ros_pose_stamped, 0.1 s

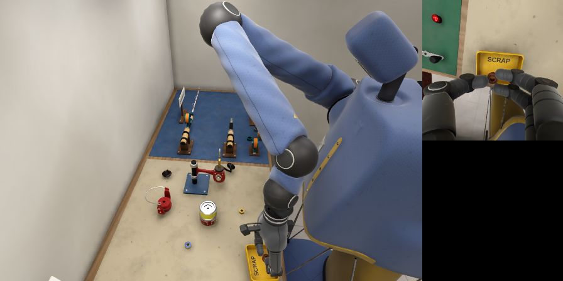R 278 316 71, -2 5 -100, 35 -93 -5, 9, tips 0 -19 159, 15 14 160, -15 12 161. Camera 326 718 781, 22 -76 -61, -96 -28 0
pose: {position: {x: 0.2780, y: 0.3156, z: 0.0708}, orientation: {x: -0.983, y: -0.180, z: 0.006, w: 0.025}}
gripper: {position: 0.0091}
thumb: {thumb_x: 0.0000, thumb_y: -0.0189, thumb_z: 0.1592}
index: {index_x: 0.0152, index_y: 0.0135, index_z: 0.1605}
middle: {middle_x: -0.0152, middle_y: 0.0118, middle_z: 0.1605}

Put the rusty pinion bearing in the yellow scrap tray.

pose: {position: {x: 0.2831, y: 0.3200, z: 0.0421}, orientation: {x: -0.980, y: -0.175, z: 0.018, w: 0.090}}
gripper: {position: 0.0000}
thumb: {thumb_x: 0.0000, thumb_y: -0.0149, thumb_z: 0.1572}
index: {index_x: 0.0152, index_y: 0.0086, index_z: 0.1577}
middle: {middle_x: -0.0152, middle_y: 0.0104, middle_z: 0.1604}
